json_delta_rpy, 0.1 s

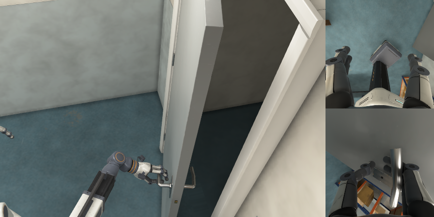R 632 -257 960, 36 -79 -50, 47 -31 83, 17, tips 0 -19 146, 12 15 145, -12 16 146. L 349 455 1083, 0 0 -100, 60 -80 0, 126, tips 0 75 145, 12 -74 147, -12 -74 147. Camera -54 -558 2541, 53 26 -81, 51 -86 6

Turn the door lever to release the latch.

{"right": {"position": {"x": -2.6, "y": 10.6, "z": 3.3}, "rotation": {"roll": 1.2, "pitch": -2.5, "yaw": -0.8}, "grip": 0.15, "middle": {"middle_x": 0.0, "middle_y": 0.9, "middle_z": 0.4}}}
